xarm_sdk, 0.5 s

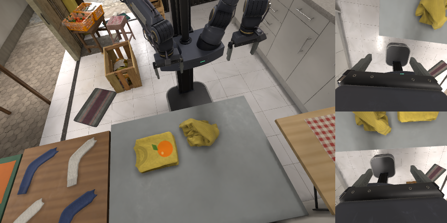R 401 -193 331, 0 0 -100, 0 -100 0, 110. L 414 164 346, 0 0 -100, 0 -100 0, 110. Base. Camera 982 -242 911, -53 -1 -85, 20 97 -14
right.set_servo_cartesian([401.4, -192.6, 330.6, -180.0, 0.0, 0.0])
right.set_gripper_position(850)
left.set_servo_cartesian([413.8, 164.3, 345.6, -180.0, 0.0, 0.0])
left.set_gripper_position(850)
base.move(0.0, 0.0, 0.0)

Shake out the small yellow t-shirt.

right.set_servo_cartesian([403.3, -192.7, 330.1, -180.0, 0.2, 0.0])
left.set_servo_cartesian([415.7, 164.2, 345.1, -180.0, 0.2, 0.0])
base.move(108.1, -0.1, -0.1)
